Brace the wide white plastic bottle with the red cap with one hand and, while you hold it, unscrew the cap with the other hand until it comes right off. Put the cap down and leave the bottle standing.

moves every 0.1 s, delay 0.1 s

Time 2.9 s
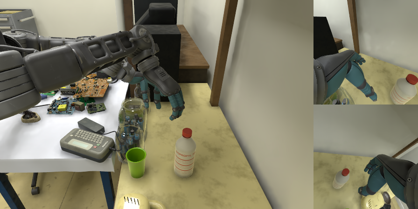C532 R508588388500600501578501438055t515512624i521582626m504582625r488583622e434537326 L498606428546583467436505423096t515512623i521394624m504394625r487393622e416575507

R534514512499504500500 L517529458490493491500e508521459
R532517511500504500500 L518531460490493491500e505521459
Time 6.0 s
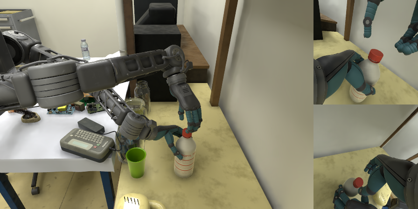C532 R524605394500600499548500412056t515512624i521582626m504582625r488583622e440552358 L523637394566565462450500414077t515499624i521407625m504406625r488406622e417590454

R499508501500508500500 Lt500494500i500505500m500505500r500505500
R499506501500507500500 Lt500499500i500505500m500505500r500505500
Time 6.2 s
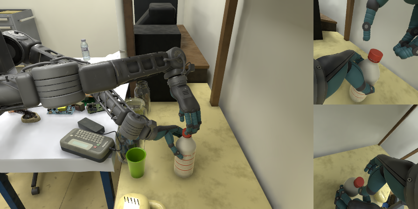C532 R524607394500600500542500409056t515512624i521582626m504582625r488583622e440553361 L523637394566565462450500414072t515496624i521410625m504409625r488409622e417590454

R500505500500505500500 Lt500491500m500502500r500505500
R500503500500504500500 Lt501473498i500513500m500506499
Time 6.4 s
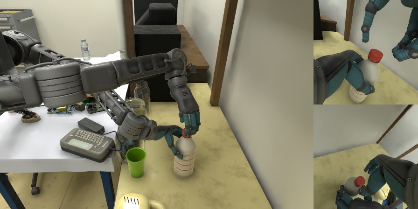C532 R524608394500600500538500408056t515512624i521582626m504582625r488583622e440555363 L523637394566565462450500414071t515497624i521411625m504411625r488412621e417590454

R500501500 Lt503456492i499521499m500510499
Lt503454490i499525498m500513498r500507500
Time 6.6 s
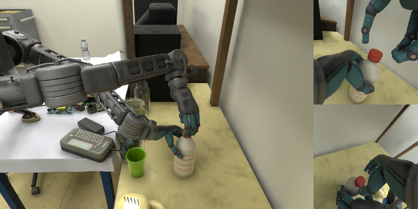C532 R524609394500600500536500407056t515512624i521582626m504582625r488583622e440555364 L523637394566565462450500414068t515493624i521412625m504410625r488413622e417590454

Lt503455489i499528497m500516498
Lm501517498
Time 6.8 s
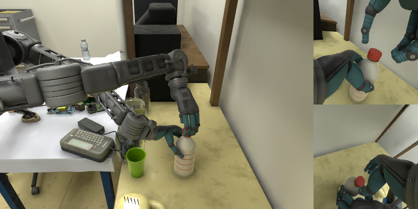C532 R524609394500600500536500407056t515512624i521582626m504582625r488583622e440556365 L523637394566565462450500414065t516491624i521411625m504410625r487413622e417590454

Lr501508500
R501504500t500505500i500496500m500495500r500495500
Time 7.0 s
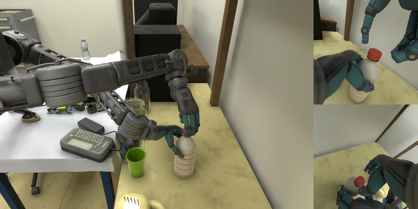C532 R524609394500600500536500407056t515512624i521582626m504582625r488583622e440556365 L523637394566565462450500414065t516491625i521412625m504411625r487414622e417590454

R502512501 L500501500
R502517501i500495500m500495500r500495500 L500502500
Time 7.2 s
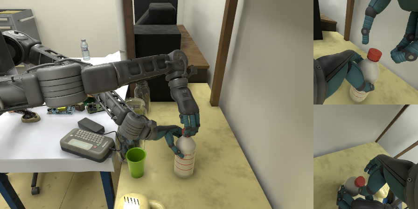C532 R524610394500600500536500407052t515513624i521581626m504580625r488581622e440556365 L523637394566565462450500414065t516491625i521412625m504411625r488414622e417590454

R501517501t500504500i500495500m500495500r500495500
R501512500t500504500i500494500m500495500r500495500 Lt500456488r500507499
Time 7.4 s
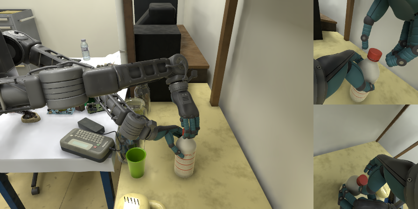C532 R525613394500600500536500407047t515516624i521578626m504577625r488578622e440558366 L524637394566564462450500414065t517491625i521412625m504411625r488414622e417590454

Rt500504500i500494500m500495500r500495500
Rt500504500i500494500m500495500r500495500
